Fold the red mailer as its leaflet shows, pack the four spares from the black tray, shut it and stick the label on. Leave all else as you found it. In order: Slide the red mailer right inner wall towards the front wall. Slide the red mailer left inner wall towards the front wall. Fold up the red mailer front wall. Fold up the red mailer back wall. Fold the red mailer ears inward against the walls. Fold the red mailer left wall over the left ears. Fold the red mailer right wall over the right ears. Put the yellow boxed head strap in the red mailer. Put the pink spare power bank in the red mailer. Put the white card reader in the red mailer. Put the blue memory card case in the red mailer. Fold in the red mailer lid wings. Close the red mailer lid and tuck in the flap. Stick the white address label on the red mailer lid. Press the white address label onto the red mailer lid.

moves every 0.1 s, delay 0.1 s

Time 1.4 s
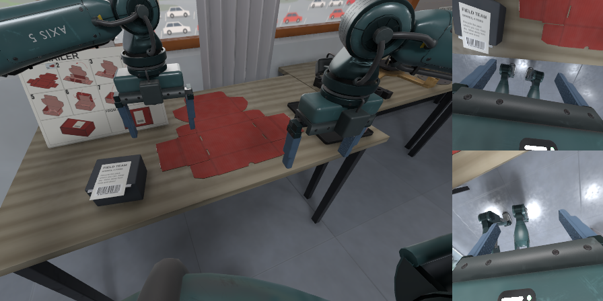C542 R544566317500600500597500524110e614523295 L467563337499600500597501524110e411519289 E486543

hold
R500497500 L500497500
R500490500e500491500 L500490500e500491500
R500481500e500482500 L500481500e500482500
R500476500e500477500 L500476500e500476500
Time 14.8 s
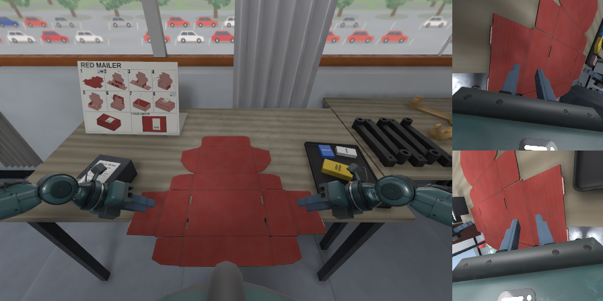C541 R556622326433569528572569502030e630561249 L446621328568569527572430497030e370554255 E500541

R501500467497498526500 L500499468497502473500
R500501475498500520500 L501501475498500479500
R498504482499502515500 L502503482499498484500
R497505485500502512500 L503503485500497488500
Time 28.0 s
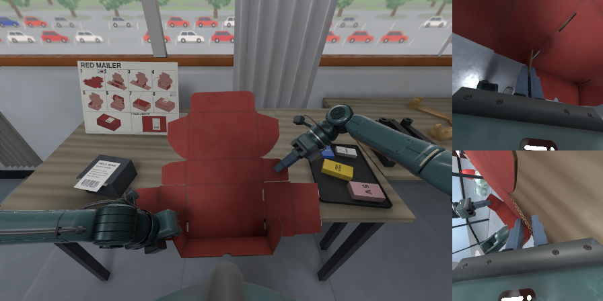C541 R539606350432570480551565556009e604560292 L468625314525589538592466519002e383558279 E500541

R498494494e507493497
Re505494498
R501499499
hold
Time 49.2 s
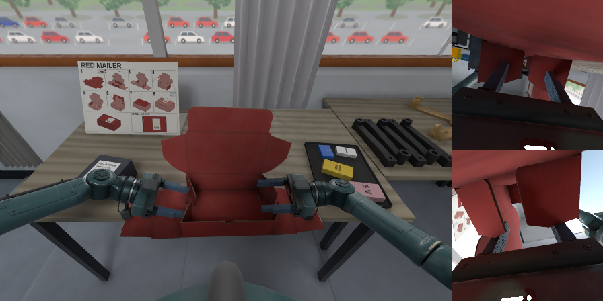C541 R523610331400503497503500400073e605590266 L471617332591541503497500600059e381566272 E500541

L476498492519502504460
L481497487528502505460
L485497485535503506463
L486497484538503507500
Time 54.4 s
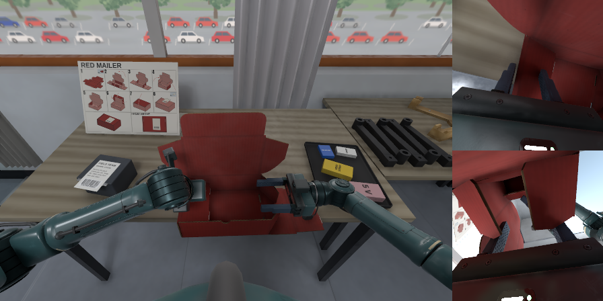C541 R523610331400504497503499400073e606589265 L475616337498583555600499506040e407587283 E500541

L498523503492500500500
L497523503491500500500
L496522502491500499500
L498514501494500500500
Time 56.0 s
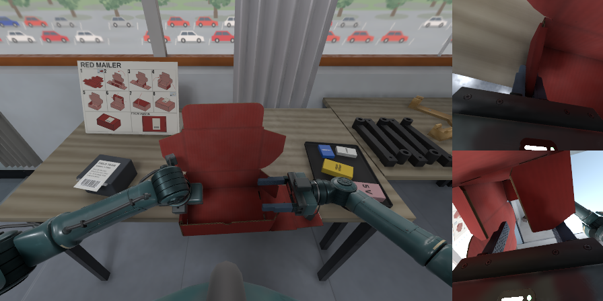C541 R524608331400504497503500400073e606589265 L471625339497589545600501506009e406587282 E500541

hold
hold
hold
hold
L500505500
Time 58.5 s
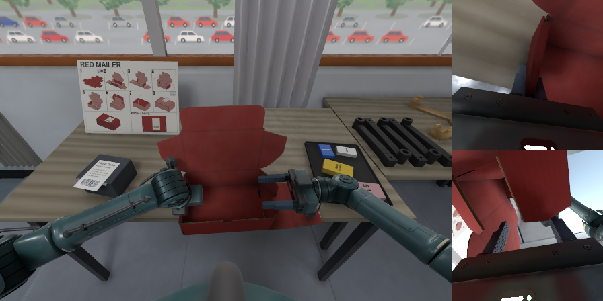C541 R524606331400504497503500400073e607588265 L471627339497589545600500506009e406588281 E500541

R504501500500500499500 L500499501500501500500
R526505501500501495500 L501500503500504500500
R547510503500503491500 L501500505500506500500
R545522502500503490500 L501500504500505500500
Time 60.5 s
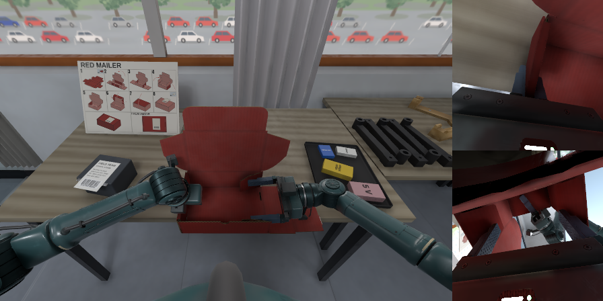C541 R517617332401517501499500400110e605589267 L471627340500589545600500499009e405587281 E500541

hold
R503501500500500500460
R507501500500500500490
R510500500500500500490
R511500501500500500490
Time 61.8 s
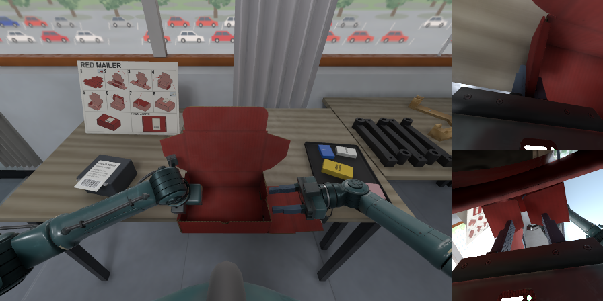C541 R536617331402519502499506400043e611586262 L471627340500589545600500499009e405587281 E500541

R533501487529499493460e522486476
R533501485535499492466
R533501484538499491500
R534501483539499490500
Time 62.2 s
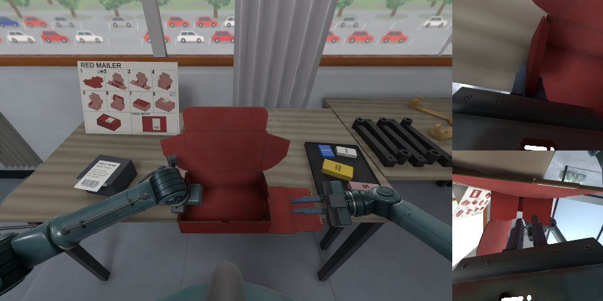C541 R549617325404526512504551414007e620580250 L471627340500589545600500499009e405587281 E500541

R533501484539498490500
R533501484539498490500
R532501483539499490500
R532503483539499490500e502498464
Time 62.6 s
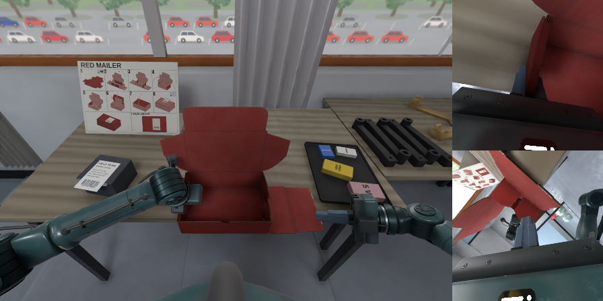C541 R563617318408529526515588455000e626574235 L471627340500589545600500499009e405587281 E500541

R530511485537498491500e492512468
R526523489533498492500
R513540499521499495500
R501551506
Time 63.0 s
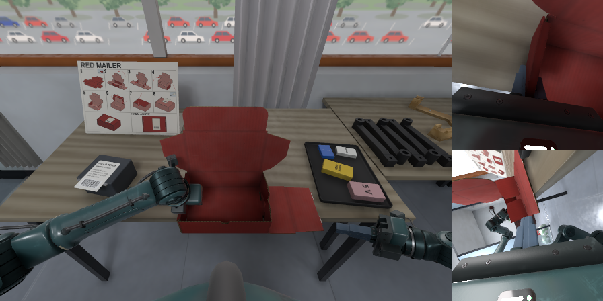C541 R573624314410525536525597496000e622579225 L471627340500589545600500499009e405587281 E500541

R495536507502500499500
R497514502
hold
hold
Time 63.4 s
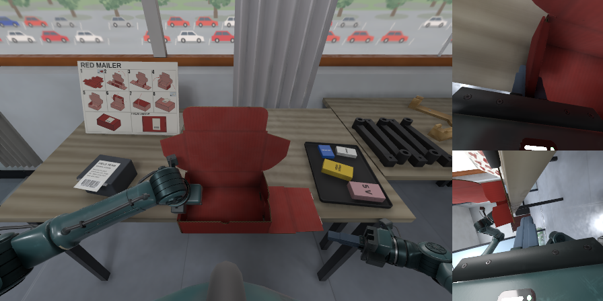C541 R572636316410524537526597500000e615589229 L471627340500589545600500499009e405587281 E500541

R481500503
R464497505e497504500
R470483504501504500500
R489469504502507499500
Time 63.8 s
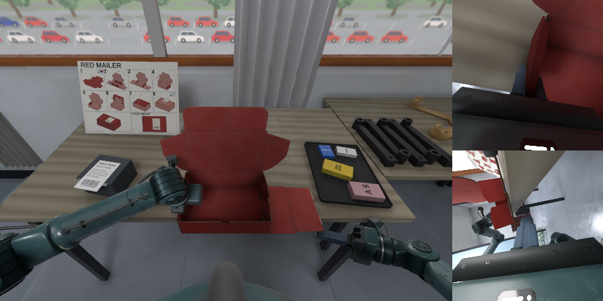C541 R562633317411524539526597500000e615589227 L471627340500589545600500499009e405587281 E500541

R497465510503510499500
R497469519503511498500
R496475528503510498500
R496479534502507499500
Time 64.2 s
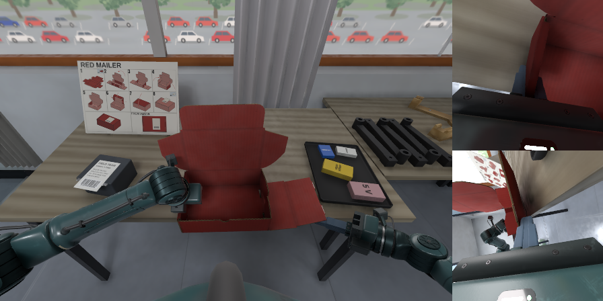C541 R561620324419525552529596500000e618585225 L471627341500589545600499502009e405587281 E500541

R492481536500500501500
R489480533499490502500
R486480523501481498500e499497549
R483480512505475494500
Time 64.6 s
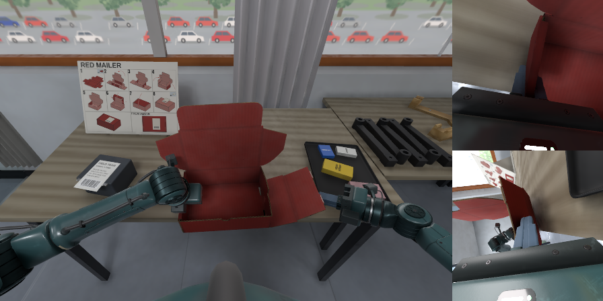C541 R557612337413525542529595504000e618585241 L471627340501589545600499501009e405587281 E500541

R482481505507473492500
R481482503508474491500
R478482502510484487500
R475483501513496484500
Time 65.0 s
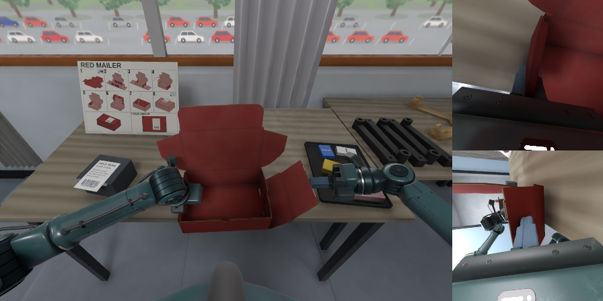C541 R549605338408536515539588526000e616583257 L471627340500589545600499501009e405587281 E500541

R473485500513503483500
R473487501512506483500
R471489501509508484500
R470492500507509484520
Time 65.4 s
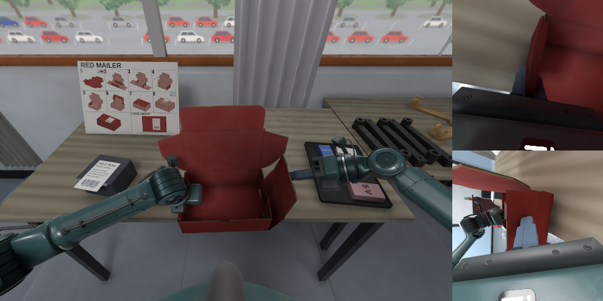C541 R537600339421554529561570536000e619577259 L471627340501589545600499500009e405587281 E500541

R471500500506510483500
R474507502506511481540
R481512502505513479535
R489514502504514479531
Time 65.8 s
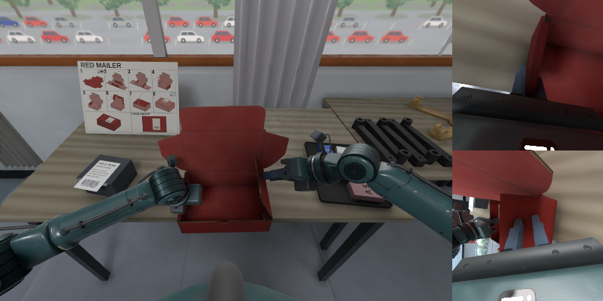C541 R527602339445570545583547530028e614578267 L471627340501589545600499499009e405587281 E500541

R494515500503514479500
R496516499502514478500
R498517498500515478500
R499518498499515479500
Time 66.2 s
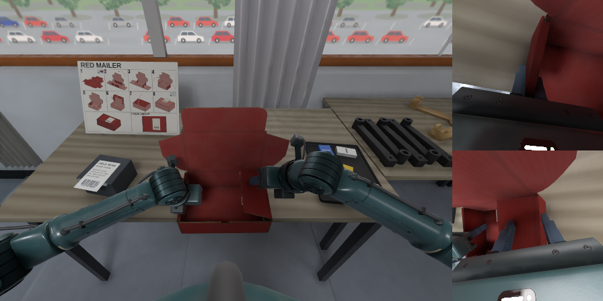C541 R525607339479580556598518512050e602584277 L471627340500589545600500499009e405587281 E500541

R501520498498512484500
R502521500498507489494
R501522501496504494500
R500522502494502497484
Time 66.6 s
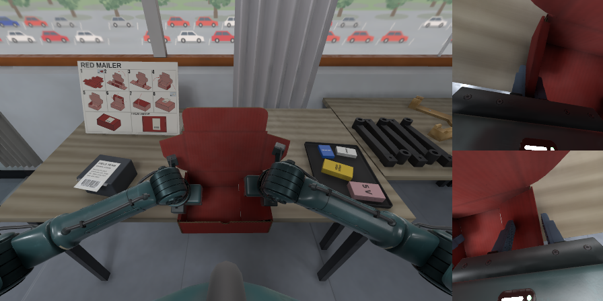C541 R525615339500583556600501499044e593587281 L471627340500589545600500499009e405587281 E500541

R500522503493500499500
R499523502492499500500
R500523502491500500500
R500522502491500501500
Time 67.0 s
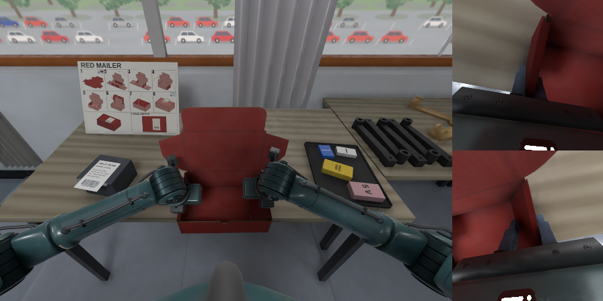C541 R526623341501588547600500499035e591588282 L471627340500590544600500500009e405587281 E500541

R500516502
R500508501498500500490
R502502500499500500490
R503499500500500500490
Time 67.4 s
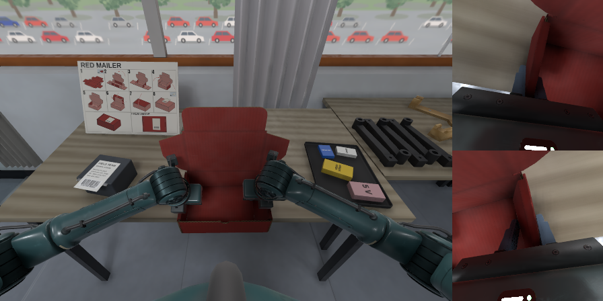C541 R527626341500590543600500499030e591589281 L471627340500589545600500500009e405587281 E500541

R505497500502500500490
R505496500503500499490
R504497500502500499490
R502499501501500499490
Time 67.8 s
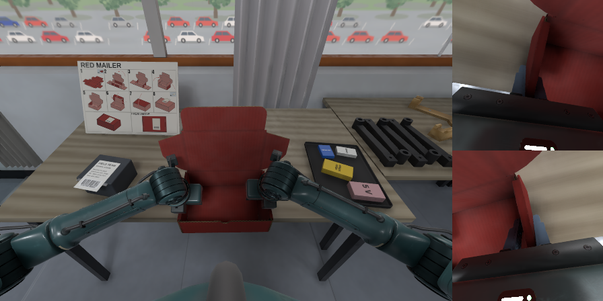C541 R528625341500589545600501499020e592589280 L471627340500589546600500500009e405587281 E500541

R500500501500500499491
hold
hold
R499499500500500500494
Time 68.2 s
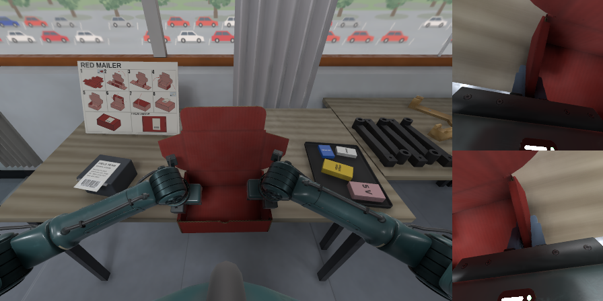C541 R529625341500589545600500499013e593588280 L471627340500589545600500500009e405587281 E500541

R499499500500500500494
R498499500500500500495
R497499500500500500495
hold
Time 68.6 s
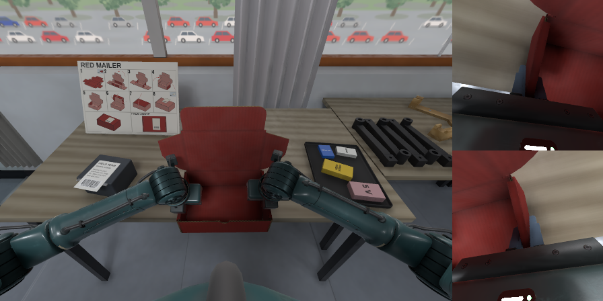C541 R529625341501589545600499499009e593588280 L471627340500589545600500500009e405587281 E500541

hold
R498499500500501501506
hold
R498502501
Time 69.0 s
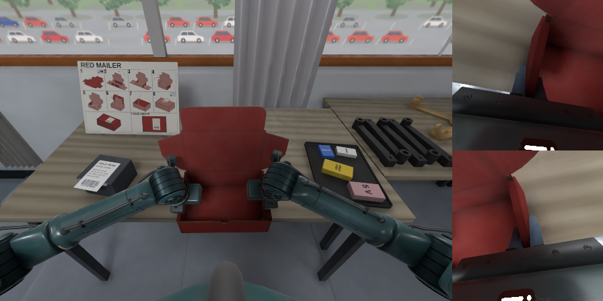C541 R529625341501589545600499499009e593588280 L471627340500589545600500500009e405587281 E500541

R498507501
R498511500
R498514500500501500506
R499517500
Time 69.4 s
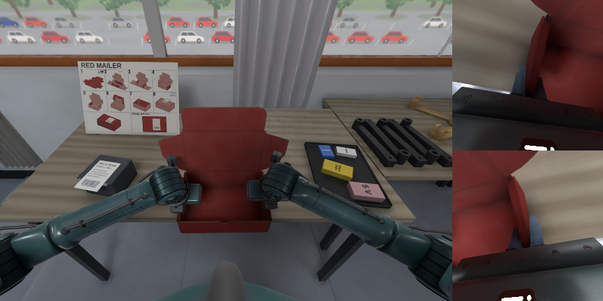C541 R529626342500589546600500500010e593589280 L471627340499590544600501500009e405587281 E500541

R499518499499501500506
R499518498e499503498
R499519499
R499520499
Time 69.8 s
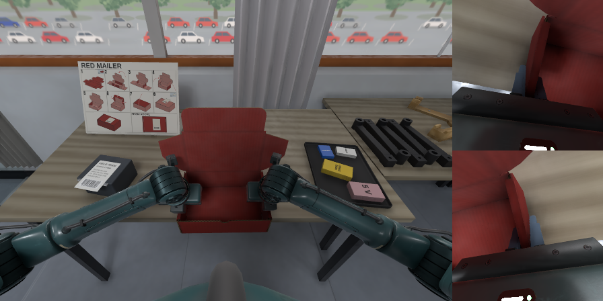C541 R529628342500589545600500500010e593589280 L471627340499590544600501501009e405587282 E500541

hold
hold
hold
hold
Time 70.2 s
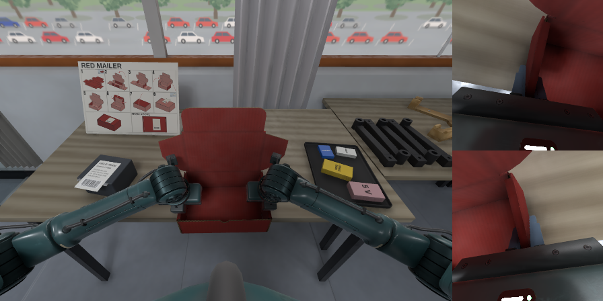C541 R529628342500590544600500500010e593589281 L471627340499590543600500501009e405587282 E500541

R499507499501501500490
R499498499 L504499501503502499521
R499496499 L503499501502501499500
hold
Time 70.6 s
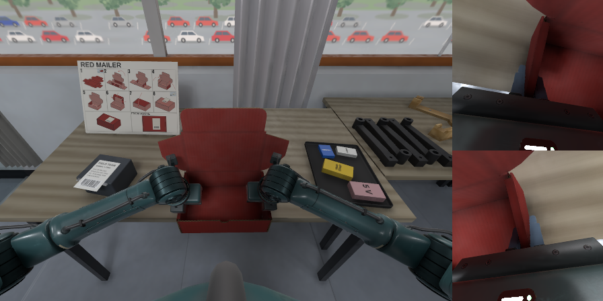C541 R529627341501589545600500499009e593589280 L472627340500589545600500499019e405587281 E500541

L500500500
hold
hold
L500498498
L500483491
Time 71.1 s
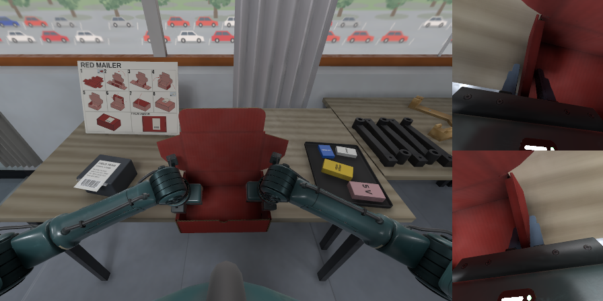C541 R528627341501589545600499499009e593589280 L472627340501589545600500499030e405587281 E500541

L500466483e494490505
L499457479
L498459480499500500506
R500500500 L494467490497501497500
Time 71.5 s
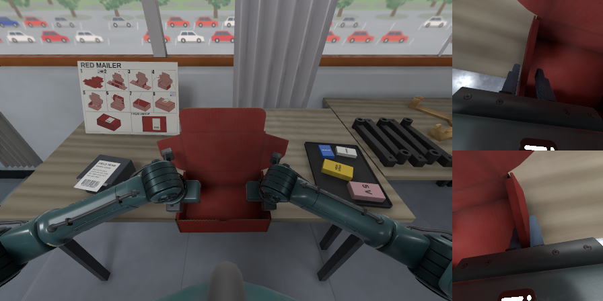C541 R528627341501589545600500499009e593589280 L471613333501589546600499499031e403583283 E500541

R500499500 L487475503496501494500
R500494500 L474478519494502493500
R500489500 L463477531494502493500
R500491500 L458476537495502495500
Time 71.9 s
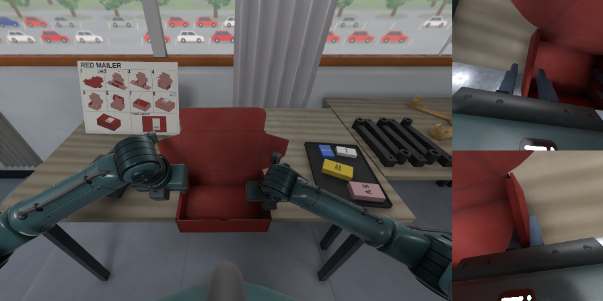C541 R528625341501589545600500499009e593588281 L464602337509592539600492497036e395576282 E500541

L461477535497501497500
L476485523
L491495508499500499500
R499500500 L499500501
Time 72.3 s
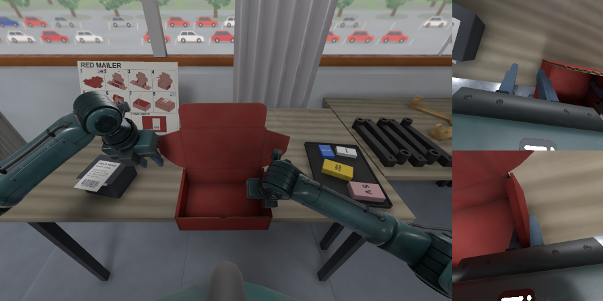C541 R529624341501589545600500499009e593588281 L451594348513593535599487497036e392571282 E500541

hold
hold
hold
L501501499
hold
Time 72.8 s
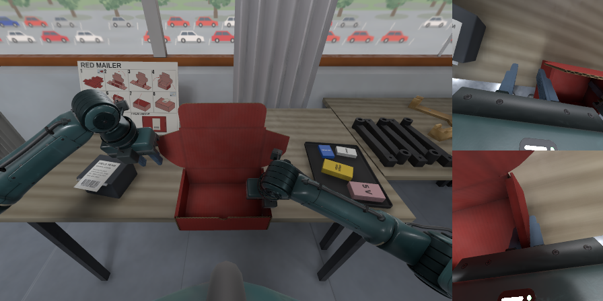C541 R528624341501589545600500499009e593588281 L451594348514593535599487497036e392571282 E500541

hold
hold
B501499501
B505494505
B510487510
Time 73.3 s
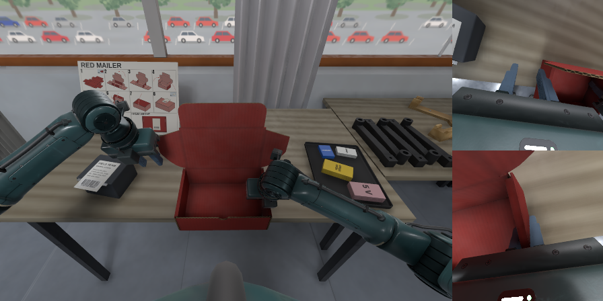C541 R528624341501589545600500499009e593588281 L451594348514593535599487497036e392571283 E500541

L501501501500500501500 B515479515
B520474519
B523470522
B525468524
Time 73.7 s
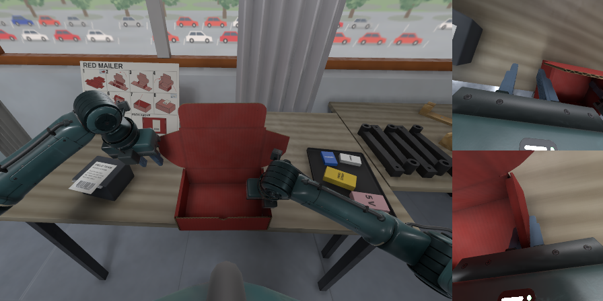C541 R528624341501589545600500499009e593588281 L451594348513593535599487497036e392571283 E500541

B526466525
B526466525
L500500500 B525468524
B522472521
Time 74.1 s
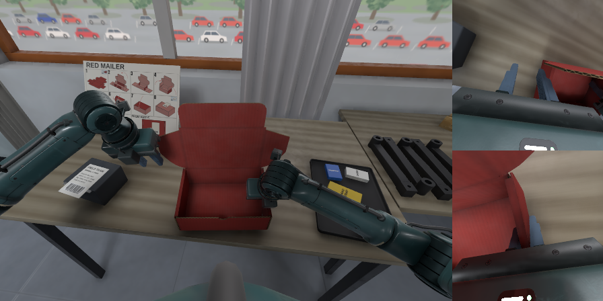C541 R528624341501589545600500499009e592588281 L451594348513593535599488497036e392571282 E500541

B518477518
R500500500 B513483513
B508489508
hold
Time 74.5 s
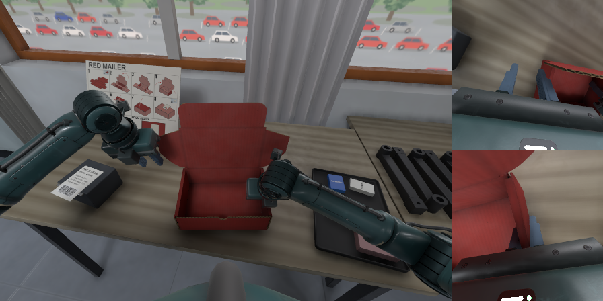C541 R528624341501589545600500499009e593588281 L451594348513593535599487497036e392571282 E500541

hold
hold
hold
hold
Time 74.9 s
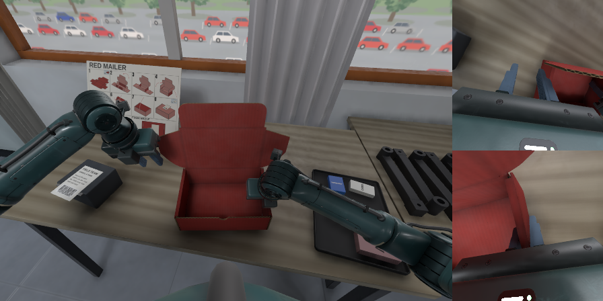C541 R528624341501589545600500499009e593588281 L451594348513593535599487497036e392571282 E500541

hold
R502501499500500500500
R510506494500501500500
R518509490500501500521
R514507493
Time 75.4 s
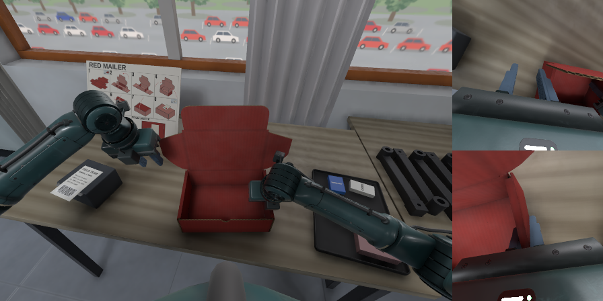C541 R532626339501589545600499498012e596588278 L451594348513593535599487497036e392571282 E500541

R506503498
hold
R500500499
hold
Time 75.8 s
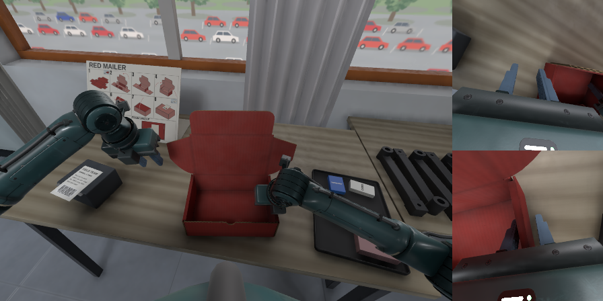C541 R534627338501589545600500498030e598588277 L451594348513593535599487497036e392571282 E500541

R500497498
R499482491
R499465483
R499456478
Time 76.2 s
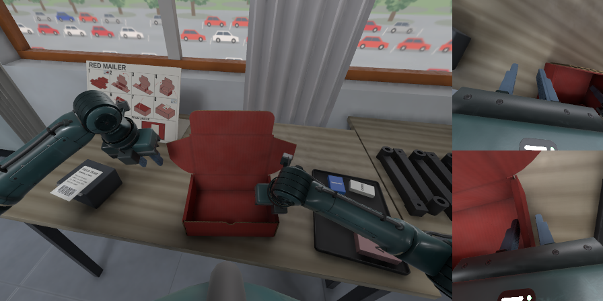C541 R533619334501589545600500498030e598587277 L451594348513593535599487497036e392571282 E500541

R501457479499497500540
R506469485495485498540
R515480491491471495540
R534490496489465494538
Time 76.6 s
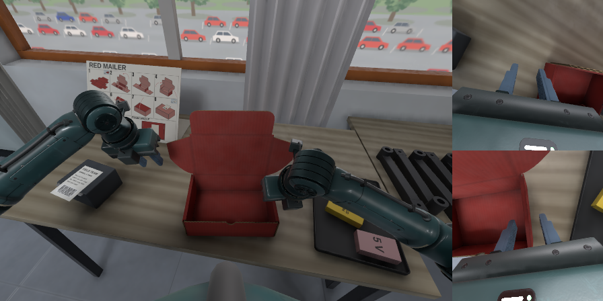C541 R536606327495592539598497520052e604580279 L451594348513593535599487497036e392571282 E500541

R551495498490465495500
R561500500492470496500
R563504501493475496500
R563508502494479496500
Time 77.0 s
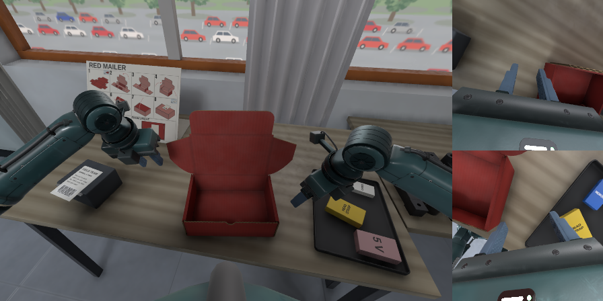C541 R560605327488597522580497560081e621567266 L451594348513593535599487497036e392571283 E500541

R563510502494481496500
R564509503494481496500
R558507503495481496500
R537503502497488497500
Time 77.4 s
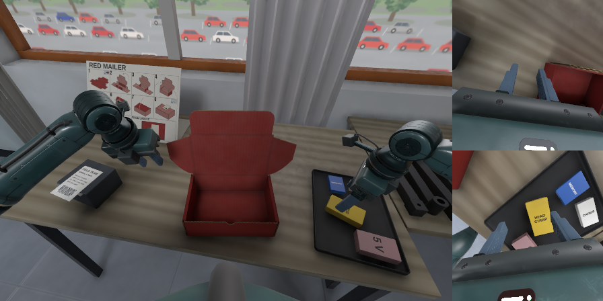C541 R586609328488599510560500580081e628559257 L451594348513593535599487497036e392571282 E500541

R513501501
R501500500500499499500
hold
hold
